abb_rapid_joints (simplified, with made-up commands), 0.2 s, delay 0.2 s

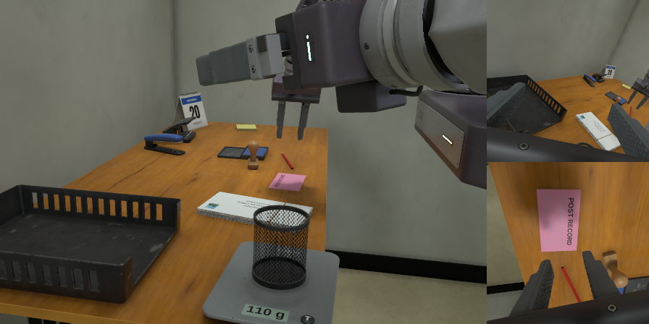R joints 6 34 117 -39 26 110, 422 -298 129, 9 -29 -95, 99 16 5, 40. L joints 67 44 91 63 101 45, 392 382 345, 64 -75 -17, -75 -66 9, 110. Torso joints 570. Camera 340 787 372, 17 -94 -28, -98 -19 2
T_ROB_R: MoveAbsJ [6.1,34.4,117.1,-38.9,26.2,109.9], v10, fine, tool0;
T_ROB_R: g_MoveTo 40.1;
T_ROB_L: MoveAbsJ [67.0,44.2,91.3,63.5,100.7,44.6], v10, fine, tool0;
T_ROB_L: g_MoveTo 110.0;
Set_torso [569.6];

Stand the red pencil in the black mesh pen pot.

T_ROB_R: MoveAbsJ [14.7,39.5,116.8,-73.1,25.8,128.8], v800, fine, tool0;
